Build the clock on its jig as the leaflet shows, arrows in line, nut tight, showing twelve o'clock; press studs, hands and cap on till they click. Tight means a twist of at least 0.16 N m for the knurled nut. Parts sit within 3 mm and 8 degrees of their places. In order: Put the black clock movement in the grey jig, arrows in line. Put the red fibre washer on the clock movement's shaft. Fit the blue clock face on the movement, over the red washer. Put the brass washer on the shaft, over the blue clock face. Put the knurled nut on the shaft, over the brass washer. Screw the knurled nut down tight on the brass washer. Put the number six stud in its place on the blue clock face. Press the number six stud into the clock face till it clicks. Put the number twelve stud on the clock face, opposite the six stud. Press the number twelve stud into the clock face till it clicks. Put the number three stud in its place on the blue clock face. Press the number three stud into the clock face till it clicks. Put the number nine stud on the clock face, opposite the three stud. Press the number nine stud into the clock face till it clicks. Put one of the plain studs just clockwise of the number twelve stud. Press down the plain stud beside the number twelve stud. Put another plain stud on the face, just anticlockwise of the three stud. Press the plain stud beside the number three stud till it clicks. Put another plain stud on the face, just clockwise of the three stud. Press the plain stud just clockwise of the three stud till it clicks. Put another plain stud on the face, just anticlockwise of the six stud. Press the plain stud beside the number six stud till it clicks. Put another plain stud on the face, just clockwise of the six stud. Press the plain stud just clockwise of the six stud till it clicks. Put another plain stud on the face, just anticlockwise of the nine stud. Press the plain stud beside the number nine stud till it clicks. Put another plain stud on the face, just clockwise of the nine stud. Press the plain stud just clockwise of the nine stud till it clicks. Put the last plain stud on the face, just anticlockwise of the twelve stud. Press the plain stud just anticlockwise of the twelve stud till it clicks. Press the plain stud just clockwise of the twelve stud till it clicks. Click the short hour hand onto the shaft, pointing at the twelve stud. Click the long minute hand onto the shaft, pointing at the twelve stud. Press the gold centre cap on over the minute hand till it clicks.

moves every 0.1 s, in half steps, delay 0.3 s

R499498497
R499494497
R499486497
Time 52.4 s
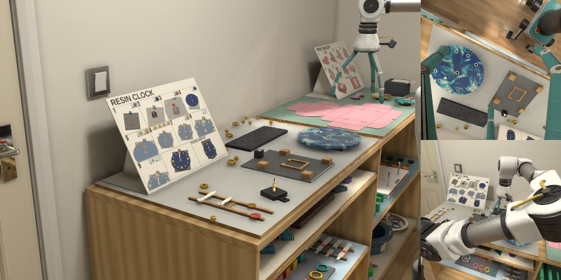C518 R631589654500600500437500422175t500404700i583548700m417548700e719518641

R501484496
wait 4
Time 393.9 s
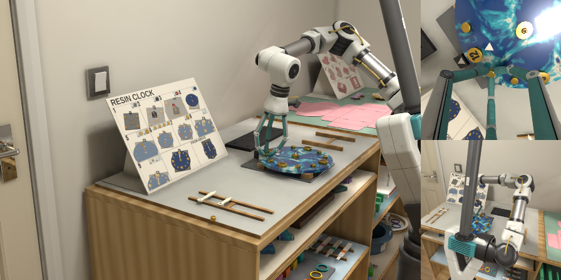C518 R550633632485598510495510401011t500489700i510506699m489507699e620546689

hold
hold
Rt500504499i495498498m505496498
Rt500501500i500500501m501500500
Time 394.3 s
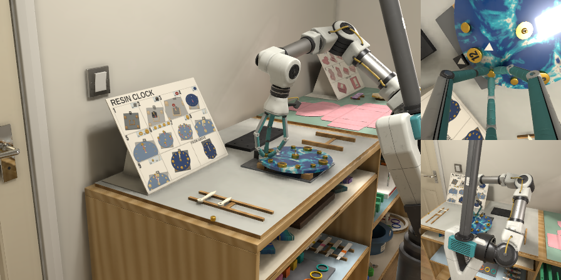C518 R550633632485598510495510401011t500489700i510506699m489507699e620546689

Rt500499500i501500500m499501500
Rt500498500i501501500m499501500
Rt500498500i502501500m498501500
Rt500497500i502502500m498501500
Rt500494500i506503500m496502500
Ri507504500m497500499
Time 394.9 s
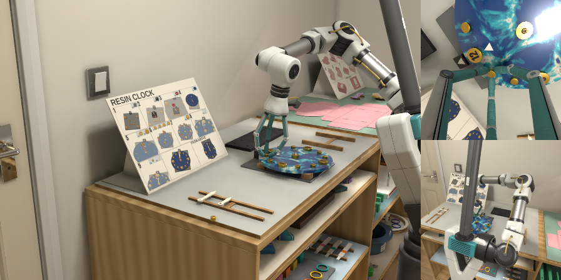C518 R550633632485598510495510401015t500488700i512507699m488509700e620546689

Ri507504501m498500500
Ri506503501
hold
R501498496
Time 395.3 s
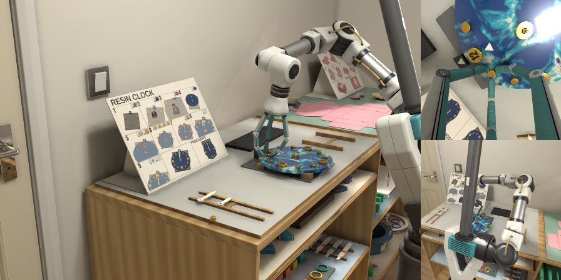C518 R550633632485598510495510401024t500482700i515509699m485510700e620546689

R501490496498500499500i505502502
R500478493498500496500
R497474491494500491500
R494478484490500483500i497499500
R493492478485500480500i495498499
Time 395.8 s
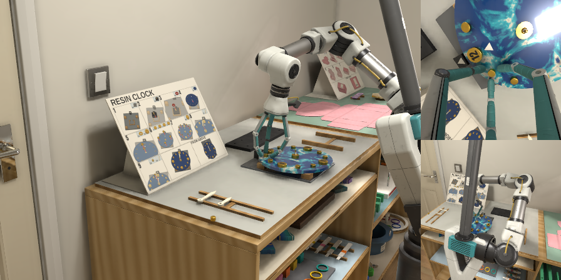C518 R550633632485598510495510401027t500481700i519511699m484510700e620546689

R493504478486500478500i495498499
R494510484488500482500
R498514489
R499518494i499499500
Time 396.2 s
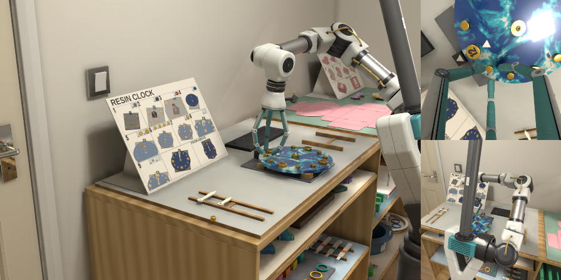C518 R550630629492600505496505400028t500481700i520511700m484510700e617548689

R501522496
R501526496
hold
R501514496
